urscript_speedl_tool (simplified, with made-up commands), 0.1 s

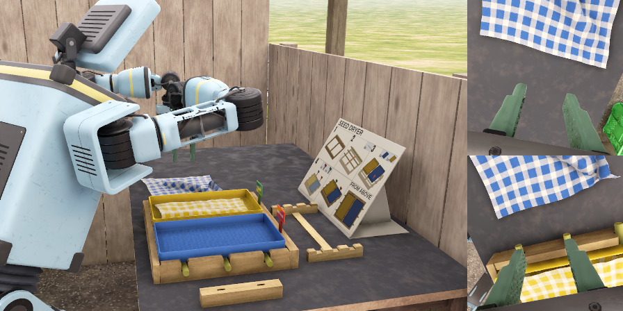R -157 437 1487, 1 100 1, 97 -1 22, 45. L -227 438 1773, 0 100 0, -97 0 -23, 42. Base. Camera 600, 0 28 96, 100 -1 0

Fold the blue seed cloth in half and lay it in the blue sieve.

right: speedl(in_tool([0.026, 0.008, 0.060, 0.00, 0.00, 0.00]), a=5)
right: rq_move(152)
left: speedl(in_tool([0.023, -0.001, 0.070, 0.00, 0.00, 0.00]), a=5)
left: rq_move(157)
set_base([0.000, 0.000, 0.00])
